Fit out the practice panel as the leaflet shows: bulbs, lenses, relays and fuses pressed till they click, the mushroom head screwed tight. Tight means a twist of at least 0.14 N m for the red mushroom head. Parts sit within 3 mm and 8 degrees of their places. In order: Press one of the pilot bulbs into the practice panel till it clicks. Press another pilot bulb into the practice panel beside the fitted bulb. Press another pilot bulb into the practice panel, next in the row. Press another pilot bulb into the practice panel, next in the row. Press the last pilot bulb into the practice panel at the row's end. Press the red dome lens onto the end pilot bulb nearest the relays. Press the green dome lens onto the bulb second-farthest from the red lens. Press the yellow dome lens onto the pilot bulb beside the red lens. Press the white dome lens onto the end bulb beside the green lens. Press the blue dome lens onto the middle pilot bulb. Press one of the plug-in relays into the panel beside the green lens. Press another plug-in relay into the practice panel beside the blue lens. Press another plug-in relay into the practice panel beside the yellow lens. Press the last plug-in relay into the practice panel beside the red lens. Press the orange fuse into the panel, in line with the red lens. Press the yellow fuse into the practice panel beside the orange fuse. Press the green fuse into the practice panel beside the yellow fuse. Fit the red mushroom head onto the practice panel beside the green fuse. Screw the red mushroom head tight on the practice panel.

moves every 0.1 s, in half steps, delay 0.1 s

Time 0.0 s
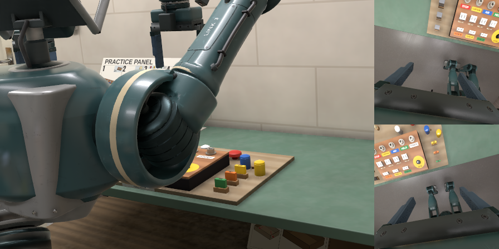C515 R494550559499600500582501443110e531507494 L401556607500600501581501442110e342517562

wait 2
L494502504500498498500
L486504508500494496500
L478508514502490494500
L472512518502488492500
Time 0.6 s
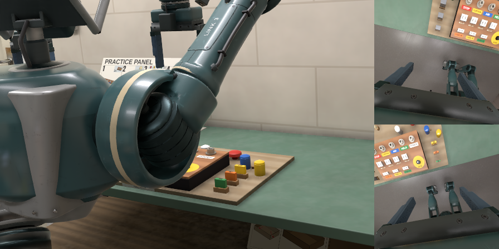C515 R494550559499600500582501443110e531507494 L399557608502600501583499444110e341519562

L468520522500484488500e474536494
L464528526500482486500e472544494
L464534528500480486500
L468542530498480484500
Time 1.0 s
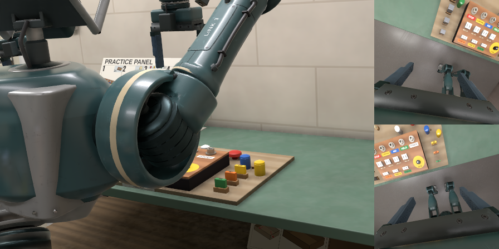C515 R494550559499600500582501443110e531508494 L392562613511599502589491455110e335527561

L476552532498482484500
L490560532496484484500
L506566532494486484500e500580524
L522568534494490486500e510586530
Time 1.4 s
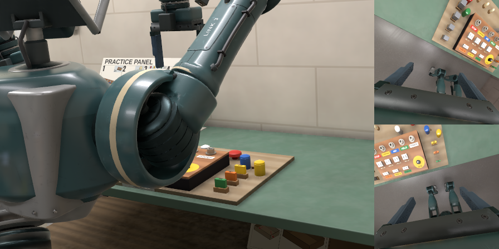C515 R494550559499600500582501443110e531508494 L388571619522598502592480466110e331543563

Re500500500 L542570533496494488500e525584538
L562566531496498490500e537576544
L582554529496502492500e551564549
L594550521496504496500e563554553
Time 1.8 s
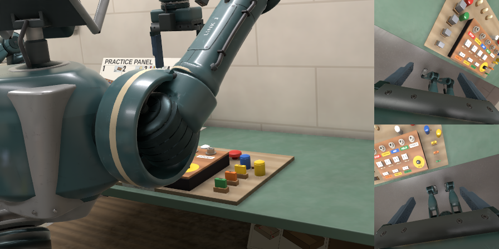C515 R494550559499600500582501443110e531507494 L398587627532595498591469472110e336561571

L606546509492508502500e575546555
L610538497490512506500e583530555
L612526490492514510500e589516553
L610516487496514514500e591500549
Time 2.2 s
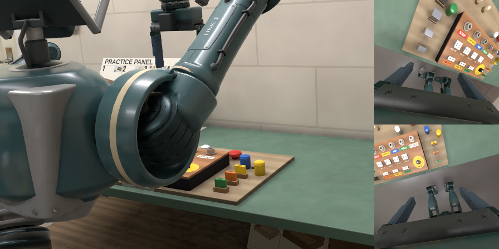C515 R494550559499600500582501443110e531507494 L418596629531595491589468469110e352570583

L602504485502514518500e591488543
L592494485506514518500e584478535
L580488485508514518500e576472527
L570484487510512518500e572470521
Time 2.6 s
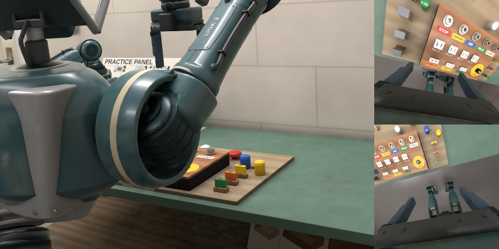C515 R494550559499600500582501443110e531507494 L442597625516598489589481458110e371569592

L558482491512508516500e562470515
L546482493512506514500e550472509
L534484494512506512500e538476505
L526486496508504508500e530482504
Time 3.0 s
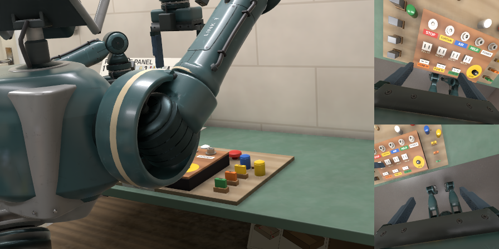C515 R494550559499600500582501443110e531507494 L453594623503600497587495452110e385562596

L516490498506502506500e518484502
hold
hold
L500500500
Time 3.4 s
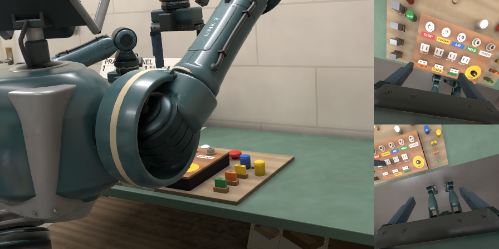C515 R494550559499600500582501443110e531507494 L456592623500600500587500450110e390559596

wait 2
R500496500 L500496500
R500482500e500482500 L500482500e500484500
R500464500e500464500 L500464500e500466500
R500452500e500454500 L500454498e500454500
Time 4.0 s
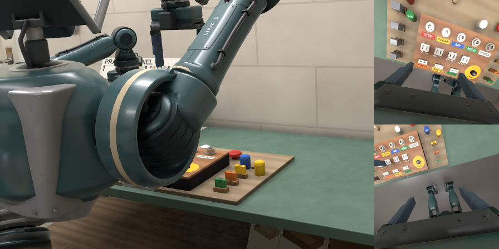C515 R494548559499600500582501443110e530506494 L456590623500600500587500450110e390558596

R500452500e498456500 L500452498e500454500
R500456500e498458500 L500454500e500456500
R500468500e502462500 L500466502e500464500
R500484500e504476500 Le500478500
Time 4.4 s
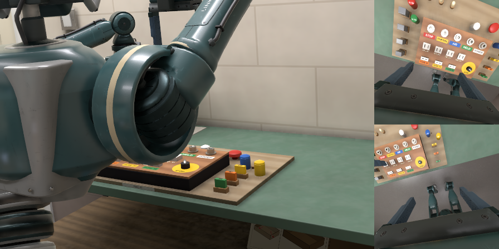C515 R494538559499600500582501443110e530497494 L456580623500600500587500450110e390548596

hold
L500502500
hold
hold
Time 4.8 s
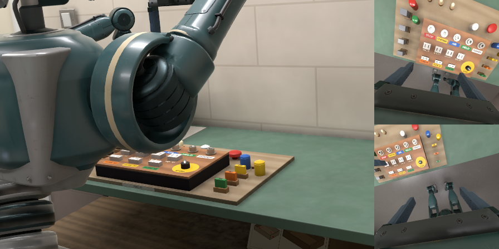C515 R494536559499600500582501443110e531494494 L456579623500600500587500450110e390545596

hold
B502503500
B506507501
B510513501
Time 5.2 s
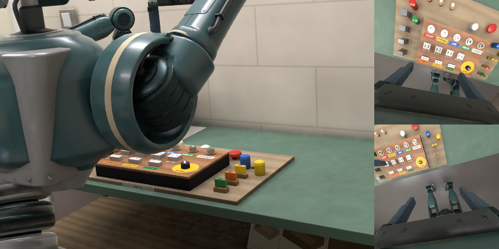C515 R494536559499600501582501443110e530494495 L456578623500600500587500450110e390545597

B515519501
B519525502
B522529502
B524531502
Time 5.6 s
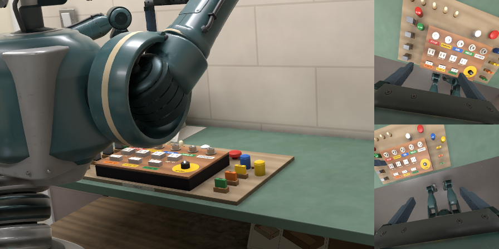C515 R491536569499600501582501443110e528494505 L453578632500600500587500451110e386545606

B526534502
B527536503
B527536503
B527535503
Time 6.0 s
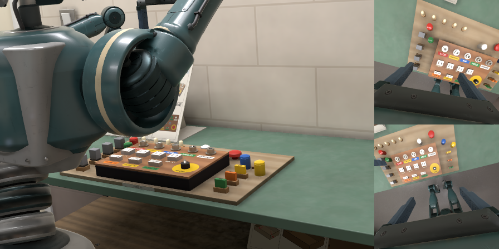C515 R486536584499600501582501443110e522494522 L447578647500600500587500451110e380545623

B526534502
B525532502
B522529502
B519524502
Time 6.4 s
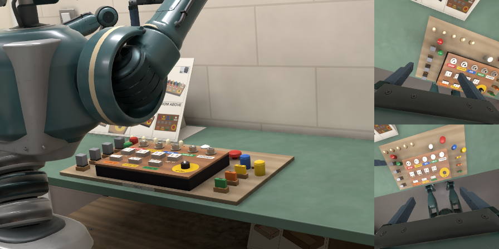C515 R478536605499600500583501444110e516494541 L439578668500600500588500452110e373545640

B515520502
B511514501
B506508501
hold
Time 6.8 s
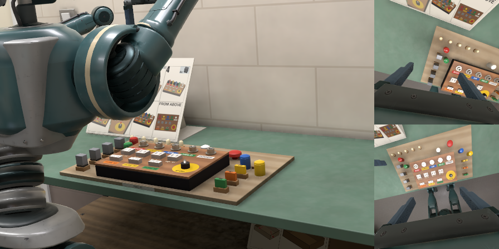C515 R475536615499600500583501445110e512494552 L435578678500600500588500452110e369545651

hold
hold
hold
hold
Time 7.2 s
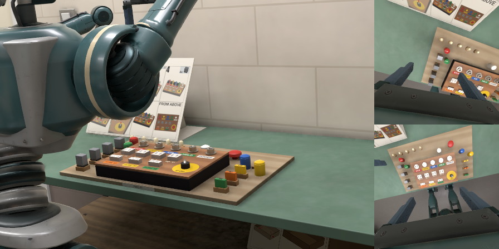C515 R474536617499600500583501445110e512494553 L435578679500600500588500452110e369545651

R512508490 L504510506
R528518478500502500460 L508526512500500500460
R548536463500504500460 L514550518500500500460
R561552451500504500460 L518570526500500500460
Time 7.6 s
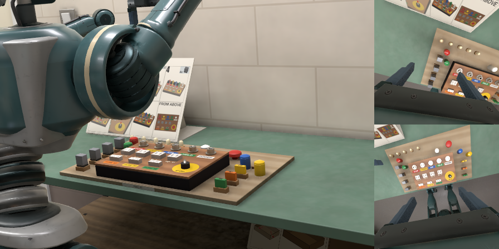C515 R478539614500600501583501444100e515494551 L436582681500600500588500452101e370546651

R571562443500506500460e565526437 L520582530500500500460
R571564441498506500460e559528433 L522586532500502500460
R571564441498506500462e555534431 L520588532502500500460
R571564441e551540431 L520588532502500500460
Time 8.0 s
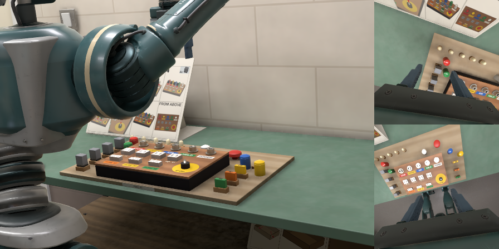C515 R493552602500600500580500441064e528500538 L440600687499600499588500452065e375552651

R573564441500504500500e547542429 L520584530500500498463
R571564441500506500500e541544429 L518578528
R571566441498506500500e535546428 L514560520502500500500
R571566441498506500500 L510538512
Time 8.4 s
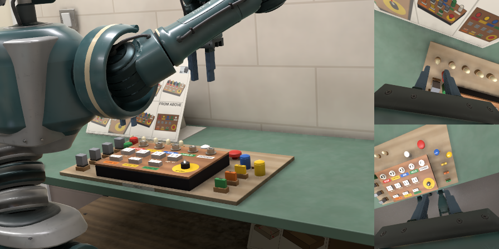C515 R506564591500600501578501438040e539509522 L444615693500600499588500452034e383559649

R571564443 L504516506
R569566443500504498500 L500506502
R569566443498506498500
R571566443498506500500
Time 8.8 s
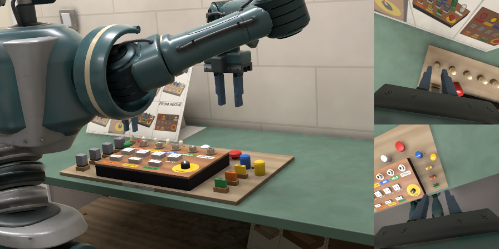C515 R524580577500600500576500435040e544520507 L445621694500600500588500452024e386561648

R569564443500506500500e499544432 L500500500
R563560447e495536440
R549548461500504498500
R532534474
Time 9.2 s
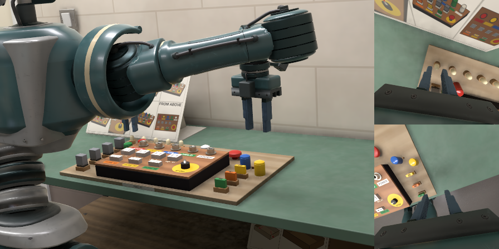C515 R538594566500600500573500432040e544530492 L445620694500600500588500452024e386560648

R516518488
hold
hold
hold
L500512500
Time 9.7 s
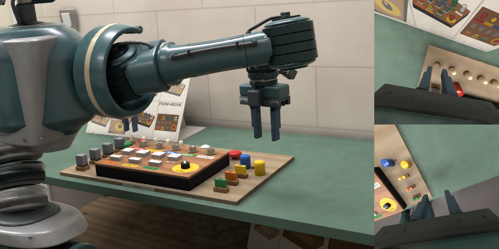C515 R541597563500600500573500431040e544533489 L445621694500600500588500452024e386560648

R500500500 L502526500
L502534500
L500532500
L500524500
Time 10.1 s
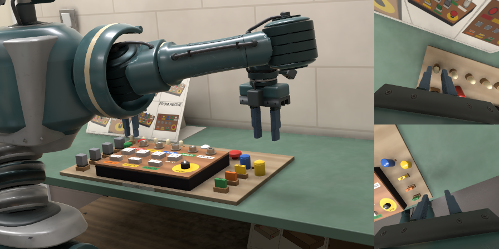C515 R541597563500600500573500431040e544533489 L445626694500600500588500452024e388562648

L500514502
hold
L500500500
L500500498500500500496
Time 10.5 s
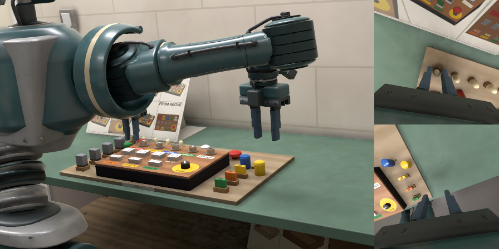C515 R541597563500600500573500431040e544533489 L445629695500600500588500452024e389564647

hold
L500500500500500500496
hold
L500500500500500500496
